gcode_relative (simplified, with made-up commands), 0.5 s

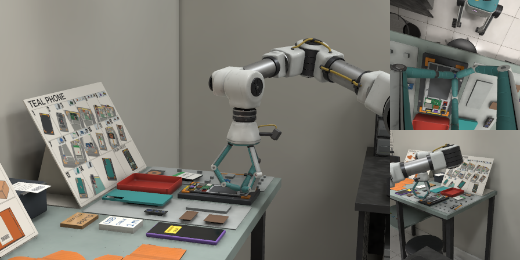R 491 -113 6, 1 1 -100, 27 96 2, 6, tips 0 -9 166, 9 5 167, -9 5 167. Base. Camera 153 1343 476, 30 -94 -19, -95 -30 0

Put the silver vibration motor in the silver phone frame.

G91 G1 X2.1 Y1.8 Z-7.3 A3.0 B-2.9 C0.0 S0.0
